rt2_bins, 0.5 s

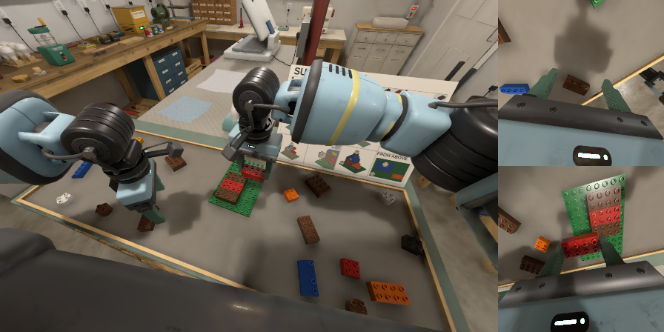R 470 48 97, 0 0 -100, 20 98 0, 63. L 348 265 76, 0 0 -100, -87 -49 0, 84. Base. Head 10 49. Camera 185 13 442, 65 11 -75, 17 -99 0

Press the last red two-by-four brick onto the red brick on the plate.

0 118 173 119 128 128 128 133 112 159 122 128 128 82 61 128 128 128 128 128
